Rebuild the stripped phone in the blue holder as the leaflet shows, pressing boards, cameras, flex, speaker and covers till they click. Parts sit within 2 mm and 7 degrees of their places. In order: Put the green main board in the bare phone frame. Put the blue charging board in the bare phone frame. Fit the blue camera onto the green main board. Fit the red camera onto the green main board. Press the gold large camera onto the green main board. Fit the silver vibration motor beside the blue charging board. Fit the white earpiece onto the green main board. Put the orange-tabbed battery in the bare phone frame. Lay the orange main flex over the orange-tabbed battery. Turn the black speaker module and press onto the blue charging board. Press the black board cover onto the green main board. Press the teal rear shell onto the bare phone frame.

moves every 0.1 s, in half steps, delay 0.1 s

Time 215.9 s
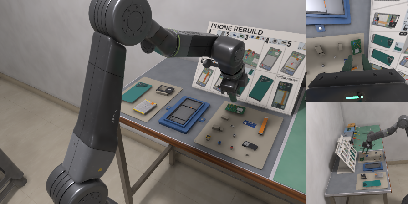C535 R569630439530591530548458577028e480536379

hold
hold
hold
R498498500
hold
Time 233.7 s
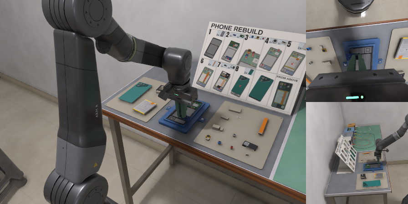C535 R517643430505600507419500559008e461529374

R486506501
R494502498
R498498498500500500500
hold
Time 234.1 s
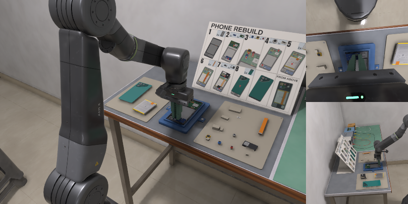C535 R513645430500600500419500558008e462530377

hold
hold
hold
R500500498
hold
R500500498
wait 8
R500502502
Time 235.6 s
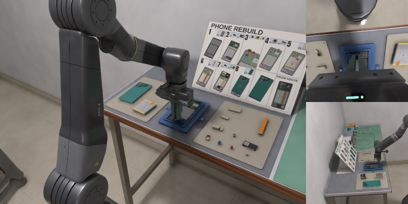C535 R513645430500600500419500558008e462530377

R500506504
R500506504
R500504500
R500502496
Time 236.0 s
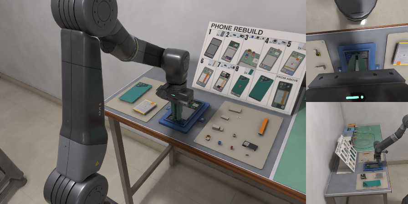C535 R513646431500600500419500558008e463530378

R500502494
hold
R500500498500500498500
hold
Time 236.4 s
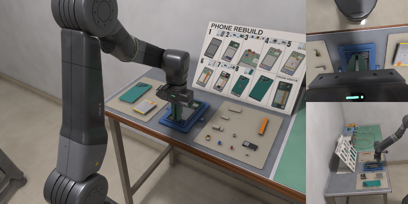C535 R513646431500600500419500558008e463530378

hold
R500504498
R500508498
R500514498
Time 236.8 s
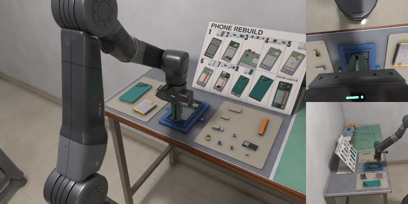C535 R513647431501600500419501558008e463530378

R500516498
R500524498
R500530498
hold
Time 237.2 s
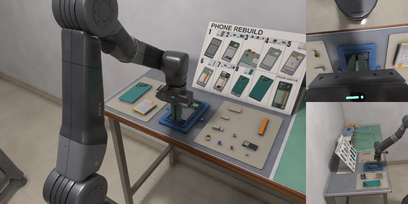C535 R513648431501600500419501558008e463531379

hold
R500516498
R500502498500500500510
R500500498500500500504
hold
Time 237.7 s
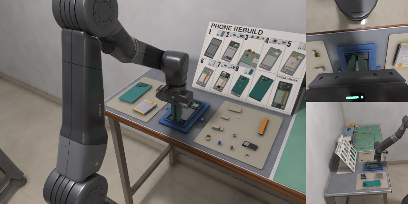C535 R513648431500600500419500558008e463531379

hold
hold
hold
hold
R500500498
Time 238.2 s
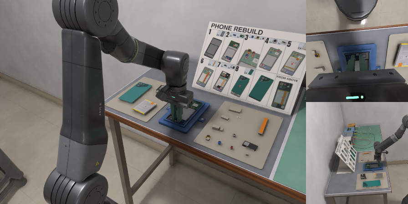C535 R513647431501600500419500558012e463531379

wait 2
R500488498
R500478498502500500500
R502476496508500496500
R506480492515498489505
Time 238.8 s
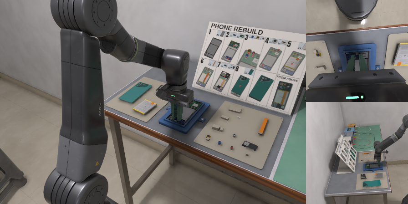C535 R514645430501600500419500558012e462530377

R511482485523496485500
R519482479527496482500
R528482468527498478500
R536484458525500476500
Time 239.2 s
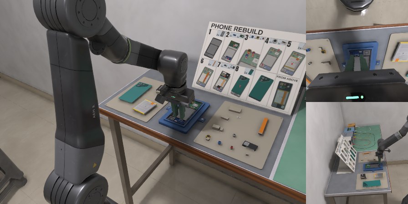C535 R517641427512598518417500556017e456526365

R549486445517500479500
R562488432509500483500
R568492428499502488500
R568498426492504492500
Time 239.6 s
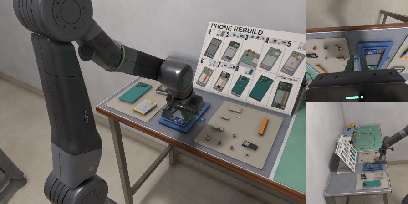C535 R528638414525593528418505556017e455525358

R564504430490502495500
R558508434492502494500
R545508451496502494500
R530508468498500494500
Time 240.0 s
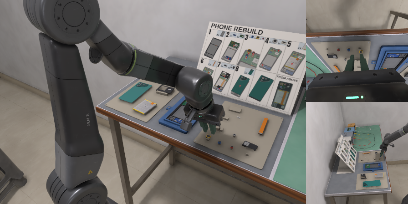C535 R540639402529593523419511557017e459525358

R513506485500500494500
hold
hold
hold
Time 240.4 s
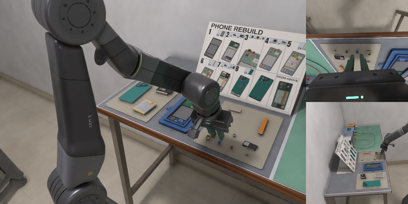C535 R544640397532592523419514557017e461525358

hold
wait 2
R500504500494500508500
R502508502489500515500
R506512504485500521500
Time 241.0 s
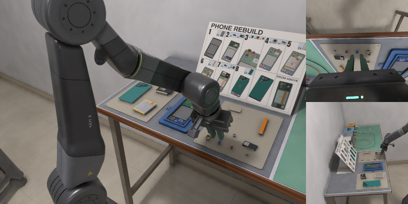C535 R544641397529594520419513557017e463526360

R506514506481498525500
R508516506482498527500
R506516504481500525500
R504514502483500521500
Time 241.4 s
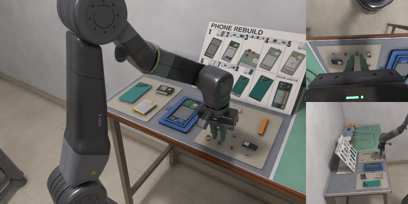C535 R546644398513599509417506555017e471529365

R502512502487500517500
R500510500493500510500
R498510500
R498510500
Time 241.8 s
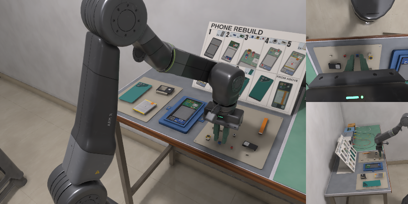C535 R547647399501600500416501555017e478532370

R498508500
hold
hold
hold
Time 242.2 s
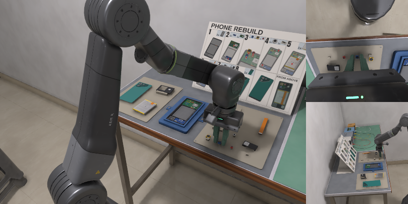C535 R547649399501600500416501555017e479533371

hold
R498498498500500500483
hold
hold
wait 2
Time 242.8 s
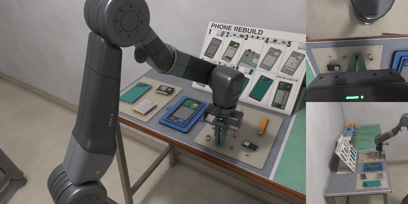C535 R547648399500600500416501555008e479533371

hold
R498492500
R498484500502500498500
R494478508508500492500
R491478519513502483500
R486478533519502477500
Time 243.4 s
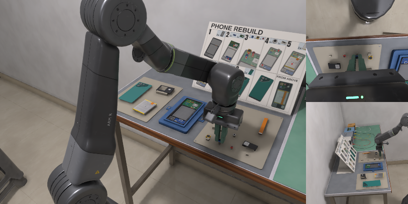C535 R547646400503600502416501555008e477531369

R481476549524502472500
R474478570528500474500
R467482586529498478500
R462488600523498487500
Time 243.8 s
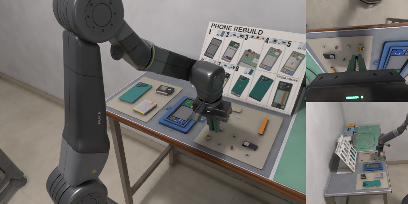C535 R543641410521596518418507557008e466528365

R460492607516498497500
R462498606506498508500
R462504604495498514500
R464510596483500521500
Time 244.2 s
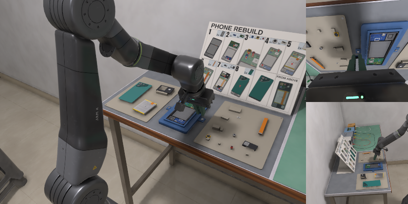C535 R534640435523593529417503556008e464529373

R469512586475502524500
R474512570473502524500
R479514555471502522500
R484514537477502517500
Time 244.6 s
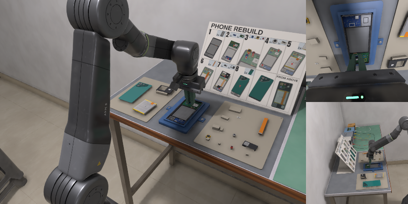C535 R528642451509599513418500557008e468535386

R489512523483502511500
R494504508
R498500502498500502500
hold
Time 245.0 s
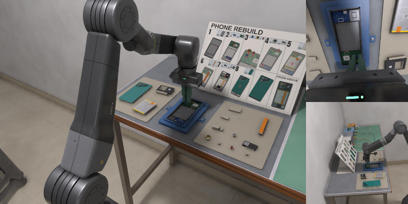C535 R526645457500600500419500558008e472541396

hold
hold
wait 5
R498504498
R498508498500500498500
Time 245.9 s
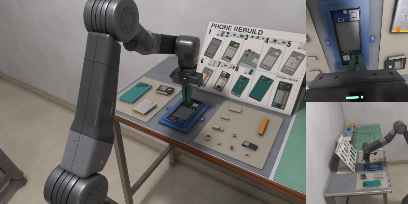C535 R526645457500600500418500558008e472541396

R500508498
R500504500
R500502500
hold
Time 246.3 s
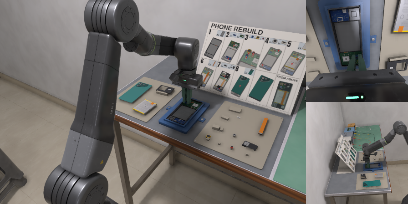C535 R526647457501600500418501558008e472541397

hold
R500502498
R500506498
R500510498
R500516498
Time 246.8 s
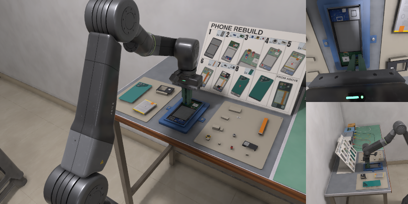C535 R526647457501600500418501558008e473541397

R500524498
R500530498
hold
hold
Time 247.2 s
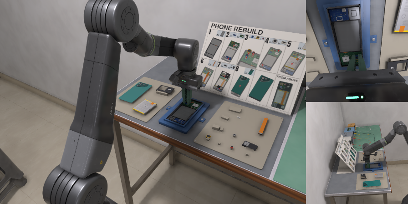C535 R526647457502600501418501558008e473541397

R500528498
hold
R500526498
R500514498
R500502498498500502510
R500500498498500500503
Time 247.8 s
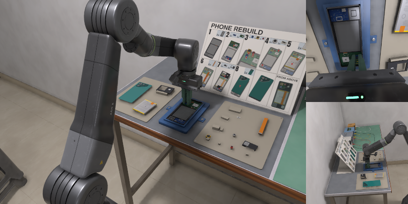C535 R526647457501600500418500558008e473541397

R500500498500500500500
hold
hold
hold
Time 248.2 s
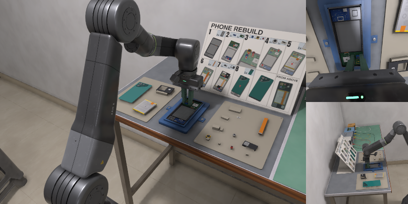C535 R526647457501600500418500558011e473541397

hold
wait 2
R498488498
R500478496502500498500
R502474492510496493500
